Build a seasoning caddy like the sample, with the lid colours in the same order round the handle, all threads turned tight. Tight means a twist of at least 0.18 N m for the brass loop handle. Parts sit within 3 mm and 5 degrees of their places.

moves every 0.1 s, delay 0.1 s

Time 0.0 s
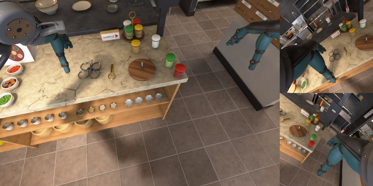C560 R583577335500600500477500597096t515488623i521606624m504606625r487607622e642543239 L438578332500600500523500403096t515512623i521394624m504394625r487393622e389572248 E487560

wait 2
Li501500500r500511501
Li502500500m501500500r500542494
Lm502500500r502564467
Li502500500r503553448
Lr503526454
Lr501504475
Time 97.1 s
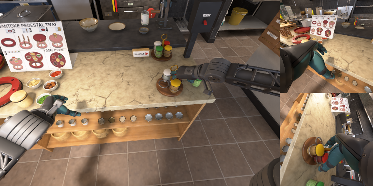C552 R558624374522584549408501539080t515499624i524594626m506595625r490540566e638565287 L429612322530585543576505436084t515503625i523404625m507404625r490460566e399583200 E459552

R547504530500513501500e501501497
R543506532500512500500e499505503
R538507531500511500500
R529507525500509500500
R519506516500507500500
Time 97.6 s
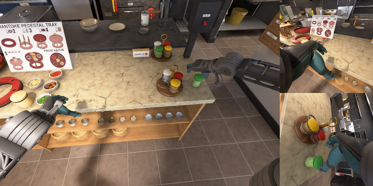C552 R581627389531585543419500558080t515499624i524594626m506595625r490540566e639565285 L429613322530585543576505436084t515503625i523404625m507404625r490460566e399583200 E459552

R511505507500504500500
hold
hold
hold
R500505501t500504500i500496500m501496500
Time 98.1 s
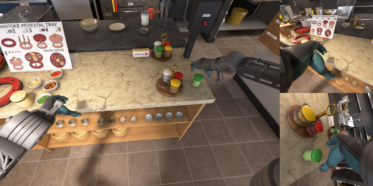C552 R587629393533585540423500564080t515499624i524594626m506595625r490540566e639565286 L429613322530585543576505436084t515503625i523404625m507404625r490460566e399583200 E459552

R500511501i500499500m500498500
R499518500i500497500m500496500
R499521500t500505500i500498500m500497500
R500518500t500501500i500498500m500498500
R500512500t500506500i500498500m500497500r500500499
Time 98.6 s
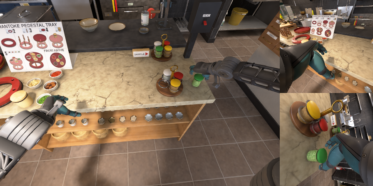C552 R587637393533585540423500563071t515504625i524590626m506590625r490540566e638566288 L429613322530585543576505436084t515503625i523404625m507404625r490460566e399583200 E459552

R500506500t500499500i500500499m500501500r500500501
Rm500501500r500500501
Rt500497500i500501500r500500501
hold
Rt500504500i500493501m500495500
Ri500495500
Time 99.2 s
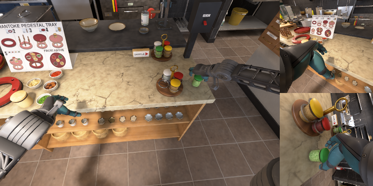C552 R587639393533585541423500563071t515504625i524590625m506591625r490540567e637566289 L429613322530585543576505436084t515503625i523404625m507404625r490460566e399583200 E459552

Ri500496500m500495500
Rt500504500i500496500m500495500
Rt500504500i500495500m500495500
Rm500495500
Rt500504500i500495500m500495500
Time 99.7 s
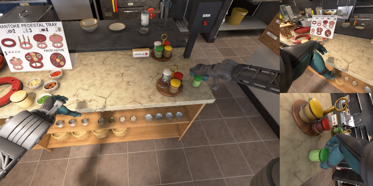C552 R587639393533585540423500563057t515510625i524581626m506582626r490540567e637566289 L429613322530585543576505436084t515503625i523404625m507404625r490460566e399583200 E459552

Rt500504500i500495500m500495500
Rt500499500i500495500m500495500
Rt501500500i500499500m500499500
Rt501508499i499497499m500497499r500500498
Rt501516498i499495499m500495498r500500497
R500499500t501520498i499492499m500492498
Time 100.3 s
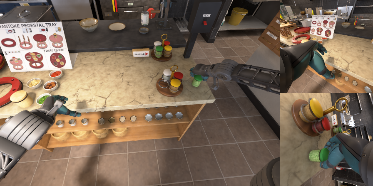C552 R587639393533585540423500563051t515512624i524577625m506578626r490540566e637566289 L429613322530585543576505436084t515503625i523404625m507404625r490460566e399583200 E459552

R499494500t500517498r500500497
R498488499500501500500t500518498i499490499m500490498r500500497
R493478497500503500500
R485469493500504500500r500500497
R477463487500505500500e503503495
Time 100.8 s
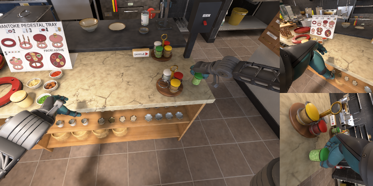C552 R585632392535585539425500566049t516513625i524576625m506577625r490540561e638565288 L429613322530585543576505436084t515503625i523404625m507404625r490460566e399583200 E459552

R471461482500506500500r500501497
R465464479500506500500
R460469479500506500500
R456475480500507500500r500501498
R453480481500507500500
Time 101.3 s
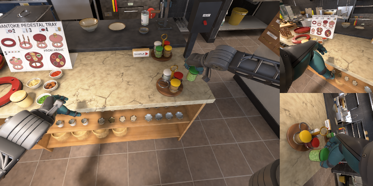C552 R568614382538585536432500573049t515513625i524576625m506577625r490541558e637566289 L429613322530585543576505436084t515503625i523404625m507404625r490460566e399583200 E459552

R450485485500508500500
R448488490500508500500t499519497r500501499
R446491495499508500500
R447494499499508500500
R451500505500508500500
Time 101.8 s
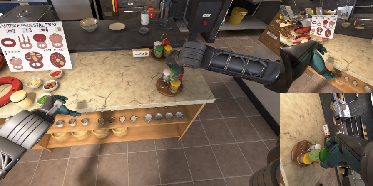C552 R541607376543586529443500582049t515513624i524576625m506577625r490543556e623570309 L429613322530585543576505436084t515503625i523404625m507404625r490460566e399583200 E459552

R459507510500508500500
R477520515500507499500e471506519
R495530517501506499500
R509533515501505500500
R514531510500503501500
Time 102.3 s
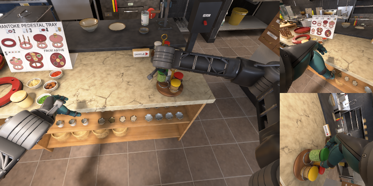C552 R527615381547585524454500589049t514513624i524576625m506577625r490543556e604574322 L428613322530585543576505436084t515503625i523404625m507404625r490460566e399583200 E459552

R513522506
R509514504500501500500
hold
R501501501
hold
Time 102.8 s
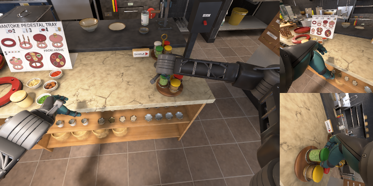C552 R532625384547585522457500590049t514513624i524576625m506577625r490543556e606576321 L429613322530585543576505436084t515503625i523404625m507404625r490460566e399583200 E459552

hold
R501502500500500499500
R501506501501500498500
R501513501
R500518500500500499500
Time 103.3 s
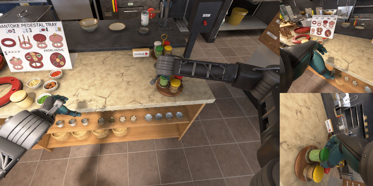C552 R533627384549584523457500590049t514513624i524576625m506577625r490543556e606576321 L429613322530585543576505436084t515503625i523404625m507404625r490460566e399583200 E459552

R500519500t501518498
R500516500
R500511501
R500507500
hold
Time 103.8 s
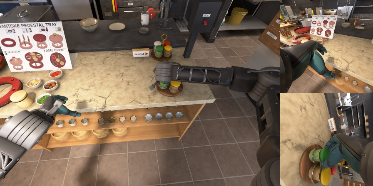C552 R533635385549584523457501590049t514513625i524576625m506577625r490543556e605578321 L429613322530585543576505436084t515503625i523404625m507404625r490460566e399583200 E459552

hold
Rt502519497
R500501500
Rt502514498i499494499m500493498
Rt500505500i500498500m500498500
Rt500499500i500501500m500501500
Rt500497500i500503500m500503500
Rt500495500i500505500m500505500
Rt501484500i500518500m500518500r500498504
Rt501488500i500516500m500515500r500497506
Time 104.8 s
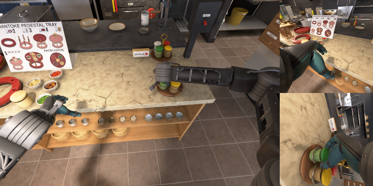C552 R533636384549584523457501590055t514510624i524579625m506580625r490543556e605579321 L429613322530585543576505436084t515503625i523404625m507404625r490460566e399583200 E459552

Rt501493500m500510500r500498508
hold
Rr500500504
R500499500
R499495499
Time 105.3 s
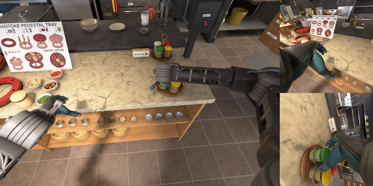C552 R533636384549584523457501590081t515499625i524595626m506595626r490540564e605579321 L429613322530585543576505436084t515503625i523404625m507404625r490460566e399583200 E459552

R497489499r500500501
R497483499
R500478500
R510471505499500501500
R521466509499500502500
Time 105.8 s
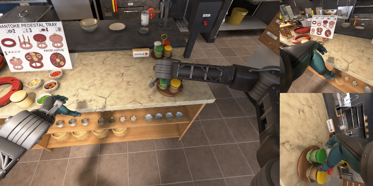C552 R532629384549584523457500590081t515499625i524595626m506595626r490540566e605577321 L429613322530585543576505436084t515503625i523404625m507404625r490460566e399583200 E459552

R534467508499500503500
R542471505499500503500
R548475500498501504500
R550480495498501504500
R551483491498500504500
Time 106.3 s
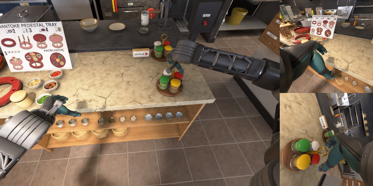C552 R550613387544587520458500591081t515499625i524595626m506595626r490540566e619571312 L429613322530585543576505436084t515503625i523404625m507404625r490460566e399583200 E459552

R551486488498500503500e534493460
R551488485499501503500e531497457
R550490483499501504500
R546492483498500504500
R541493484498500503500
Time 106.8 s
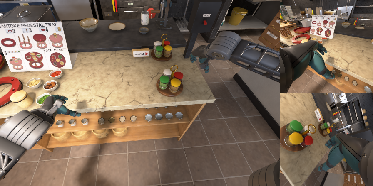C552 R576606381538590518458499591081t515499625i524595626m506595626r490540566e637567290 L429613322530585543576505436084t515503625i523404625m507404625r490460566e399583200 E459552

R530494489
R519496493499501501500
R508498497
hold
hold
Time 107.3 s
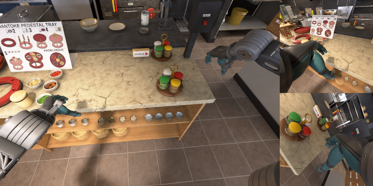C552 R590603375535592516459500591081t515499625i524595626m506595626r490540566e643566277 L429613322530585543576505436084t515503625i523404625m507404625r490460566e399583200 E459552

hold
hold
hold
hold
hold
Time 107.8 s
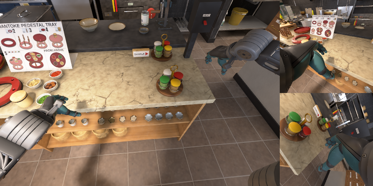C552 R590603375536592516459500591081t515499625i524595626m506595626r490540566e643566277 L429613322530585543576505436084t515503625i523404625m507404625r490460566e399583200 E459552

hold
hold
hold
hold
hold
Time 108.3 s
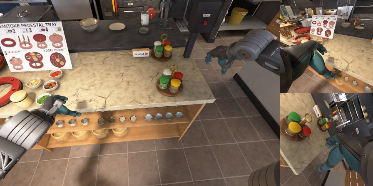C552 R590603375536592516459500591081t515499625i524595626m506595626r490540566e643566277 L429613322530585543576505436084t515503625i523404625m507404625r490460566e399583200 E459552

done
